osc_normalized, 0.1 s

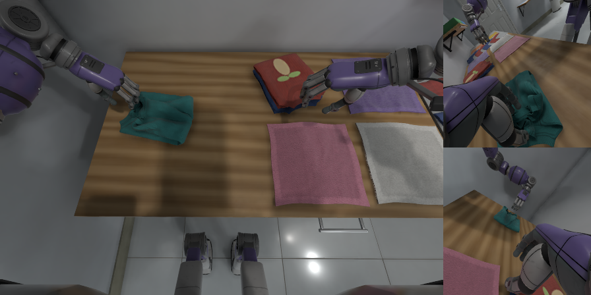R 428 -232 903, 6 20 -98, 27 94 20, 40, tips 15 19 124, 21 74 125, 4 74 125, -13 75 122. L 484 287 842, 0 0 -100, 14 99 0, 40, tips 14 -19 124, 21 -74 125, 4 -74 125, -13 -75 121. Base. Head 0 66. Camera 154 0 1263, 41 0 -91, 0 -100 0

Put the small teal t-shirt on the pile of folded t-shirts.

[0.000, 0.000, 0.000, 0.000, 0.000, 0.000, 0.16, 0.000, 0.000, 0.000, 0.000, 0.000, 0.000, 0.000, 0.000, 0.000, 0.000, 0.000, 0.000, 0.000, 0.008, 0.030, -0.036, -0.002, -0.001, 0.17, 0.000, 0.000, 0.000, 0.000, 0.000, 0.000, 0.000, 0.000, 0.000, 0.000, 0.000, 0.000, 0.000, 0.000, 0.000, 0.000, 0.000]
